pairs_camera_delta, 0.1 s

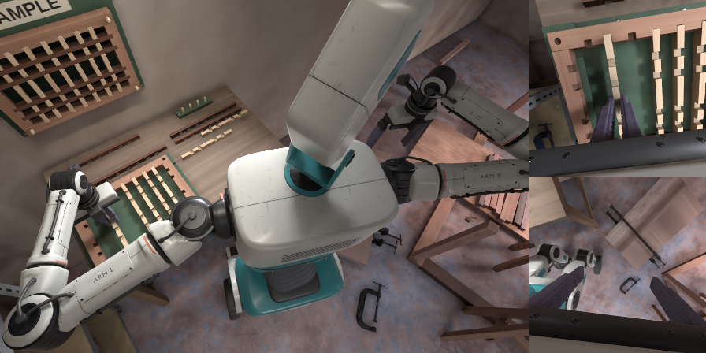R 391 -102 883, -9 47 88, 97 -17 19, 128. L -489 140 879, -9 48 87, 78 -51 36, 11. Base. Camera 1729, 9 -48 -87

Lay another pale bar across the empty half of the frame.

R: position x=+0 y=+0 z=+0 | L: position x=-1 y=+4 z=+8 rotation rx=+0.5 ry=+0.1 rz=+0.4 grip=-11 | base forward=+0 left=+0 turn_left=+0.0
